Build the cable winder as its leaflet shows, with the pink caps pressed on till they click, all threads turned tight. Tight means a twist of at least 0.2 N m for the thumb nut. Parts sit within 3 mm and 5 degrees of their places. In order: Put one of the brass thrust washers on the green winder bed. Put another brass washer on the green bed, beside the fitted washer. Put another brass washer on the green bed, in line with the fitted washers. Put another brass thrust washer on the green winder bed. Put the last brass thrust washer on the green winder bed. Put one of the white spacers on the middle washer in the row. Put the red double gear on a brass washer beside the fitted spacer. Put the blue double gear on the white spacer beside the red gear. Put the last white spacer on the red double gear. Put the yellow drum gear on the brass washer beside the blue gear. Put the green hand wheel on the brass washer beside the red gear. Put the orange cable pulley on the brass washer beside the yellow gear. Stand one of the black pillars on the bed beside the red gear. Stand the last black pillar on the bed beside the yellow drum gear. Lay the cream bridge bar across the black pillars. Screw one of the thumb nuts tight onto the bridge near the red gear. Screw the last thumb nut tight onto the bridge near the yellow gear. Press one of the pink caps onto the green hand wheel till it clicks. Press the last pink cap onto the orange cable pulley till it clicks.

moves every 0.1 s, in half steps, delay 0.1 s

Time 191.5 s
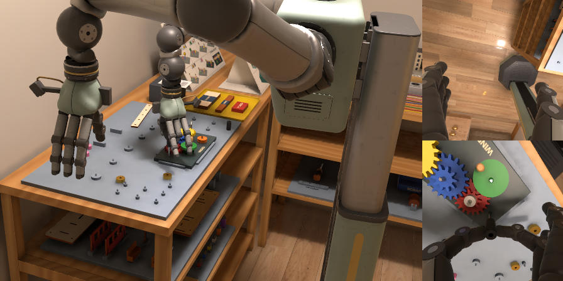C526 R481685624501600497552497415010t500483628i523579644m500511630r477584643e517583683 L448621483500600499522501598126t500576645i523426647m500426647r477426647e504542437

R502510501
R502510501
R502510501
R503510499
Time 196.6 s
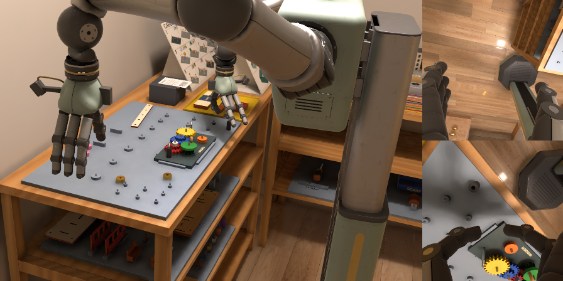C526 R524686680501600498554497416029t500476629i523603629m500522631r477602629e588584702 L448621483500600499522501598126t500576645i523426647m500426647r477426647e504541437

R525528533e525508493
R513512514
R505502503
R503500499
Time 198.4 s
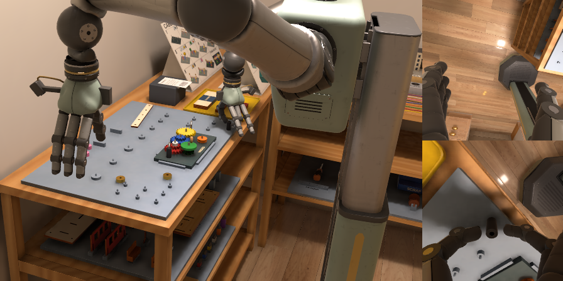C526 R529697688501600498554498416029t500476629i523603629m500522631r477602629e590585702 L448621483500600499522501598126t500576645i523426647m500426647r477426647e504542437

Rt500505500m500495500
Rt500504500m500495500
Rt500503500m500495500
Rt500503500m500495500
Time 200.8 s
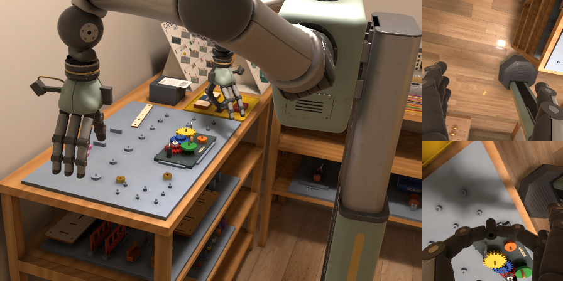C526 R517677680501600498573498431010t500483628i523583643m500511630r477579644e581583703 L448621483500600499522501598126t500576645i523426647m500426647r477426647e504542437

R420504447500456500500
R442510460500468500500
R465512473499480502500
R484510488499490502500
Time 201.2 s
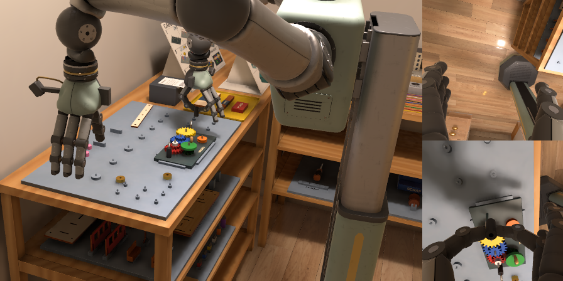C526 R498678669503600499591497459010t500483628i523580645m500511630r477578645e556580701 L448621483500600499522501598126t500576645i523426647m500426647r477426647e504541437

R497506498
hold
hold
hold
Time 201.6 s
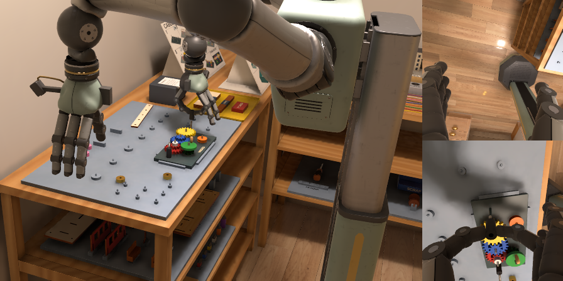C526 R497680668502600499592497462010t500483628i523579645m500511630r477578645e555580701 L448621483500600499522501598126t500576645i523426647m500426647r477426647e505541437

R501500498
hold
R502502501
R502504501
R502506501
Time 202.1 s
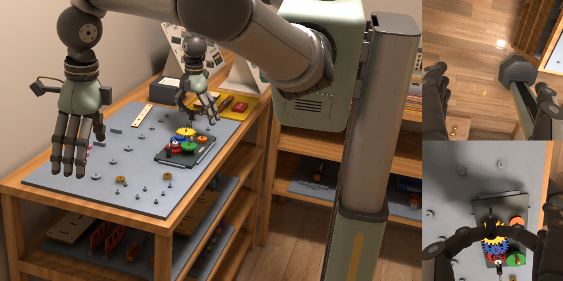C526 R497680668502600499592497461010t500483628i523579645m500511630r477578645e555581701 L448621483500600499522501598126t500576645i523426647m500426647r477426647e504541437

R502506501
R503504499
R501504498
R501506498
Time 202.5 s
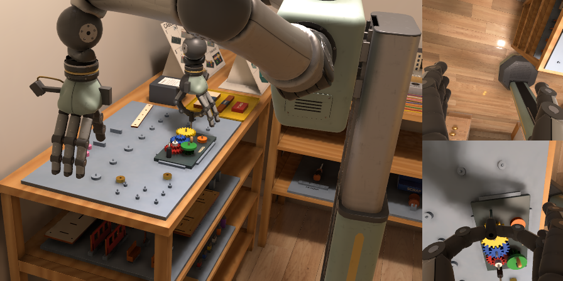C526 R497682668502600499592497462010t500483628i523579645m500511630r477578645e554581701 L448621483500600499522501598126t500576645i523426647m500426647r477426647e504541437

R503508499
R503508499
R503510499
R502510501
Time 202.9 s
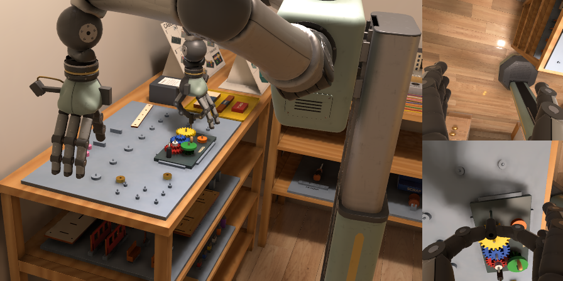C526 R497684668502600499592497462010t500483628i523579645m500511630r477578645e554582701 L448621483500600499522501598126t500576645i523426647m500426647r477426647e504541437

R502510501
R503510499
R503510499
R503510499
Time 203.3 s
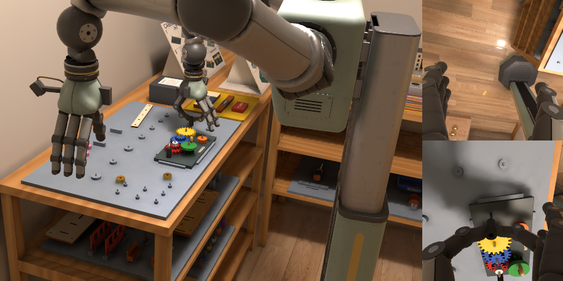C526 R497686668502600499592497462010t500483628i523579645m500511630r477578645e553583701 L448621483500600499522501598126t500576645i523426647m500426647r477426647e504541437

R501508498
R500508500
R502510501
R503510499
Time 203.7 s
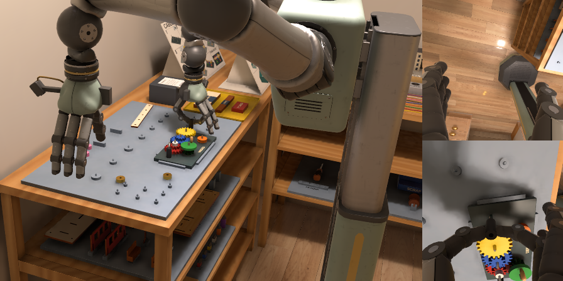C526 R497688668502600499592497462010t500483628i523579645m500511630r477578645e553583701 L448621483500600499522501598126t500576645i523426647m500426647r477426647e504541437

R503510499
R503510499
R501510498
R500510500
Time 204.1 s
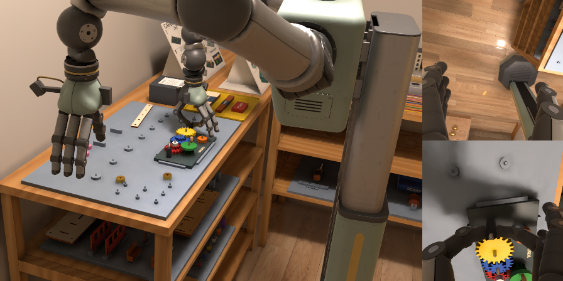C526 R497691668502600499592497461010t500483628i523579645m500511630r477578645e552584701 L448621483500600499522501598126t500576645i523426647m500426647r477426647e504541437

R502508501
R503508499
R503510499
R502510501
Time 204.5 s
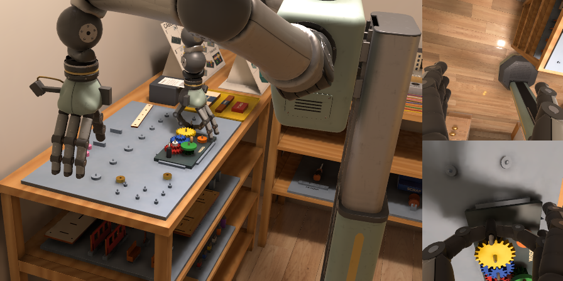C526 R497694668502600499592497462010t500483628i523579645m500511630r477578645e552586700 L448621483500600499522501598126t500576645i523426647m500426647r477426647e504541437

hold
R503498499
hold
hold
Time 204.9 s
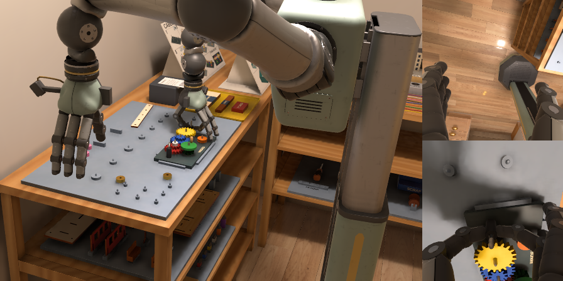C526 R497694668502600499592497462010t500483628i523579645m500511630r477578645e551586700 L448621483500600499522501598126t500576645i523426647m500426647r477426647e504541437

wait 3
Rt500503499i500499500m500494498
Rt500501499m500498499
Rt500499500i500501500m500501500
Ri500501500
